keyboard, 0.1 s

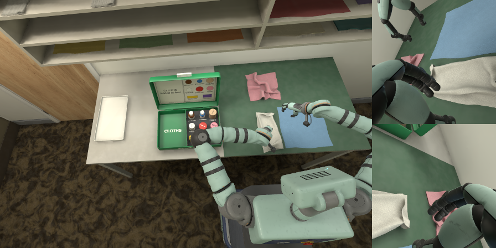R 504 1036 495, 5 100 5, -70 0 72, 40, tips 13 14 105, 18 65 105, 3 66 105. L 358 1056 369, 0 100 0, -62 0 -79, 40, tips 13 -13 105, 18 -66 105, 3 -66 105. Base. Camera 1209, -7 92 39, 100 7 0

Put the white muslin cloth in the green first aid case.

R> d2 f2 s8 x1 middle 0 -1 0
